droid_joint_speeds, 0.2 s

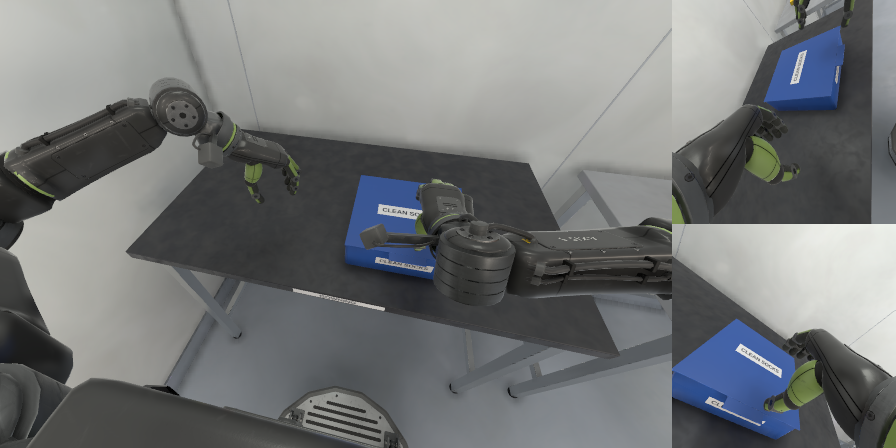R joints 87 34 -89 139 25 -104 96, 439 -77 995, 43 0 -90, 90 -1 43, 83, tips 15 -2 125, 22 96 125, 4 96 126, -12 96 121, -27 96 107. L joints 82 65 -71 111 95 -66 -7, 463 219 989, 0 0 -100, -62 78 0, 52, tips 15 -13 124, 21 -80 125, 4 -80 126, -12 -81 121, -28 -83 109. Torso joints 379. Base. Head 11 49. Camera 99 17 1345, 64 13 -75, 20 -98 0

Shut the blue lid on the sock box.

done
